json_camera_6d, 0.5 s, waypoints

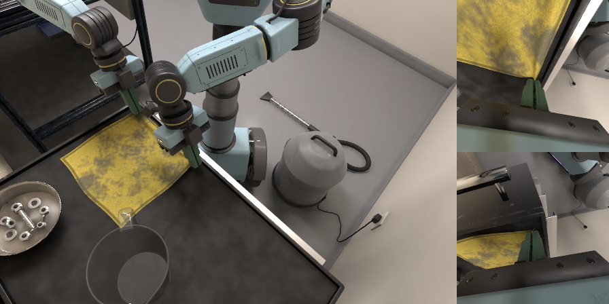R -244 -115 724, 19 73 66, 69 -58 44, 2. L -80 21 655, 19 72 67, 68 -58 44, 2. Camera 735, 9 -54 -84
{"right": {"position": [-0.244, -0.115, 0.724], "rotation": [-0.702, -0.369, 0.609, 0.686, -0.580, 0.439], "gripper": 0.002}, "left": {"position": [-0.080, 0.021, 0.655], "rotation": [-0.706, -0.373, 0.601, 0.683, -0.584, 0.439], "gripper": 0.002}}

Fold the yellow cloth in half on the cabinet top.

{"right": {"position": [-0.216, -0.171, 0.683], "rotation": [-0.701, -0.372, 0.608, 0.688, -0.577, 0.440], "gripper": 0.004}, "left": {"position": [-0.052, -0.033, 0.611], "rotation": [-0.704, -0.378, 0.601, 0.687, -0.576, 0.443], "gripper": 0.005}}
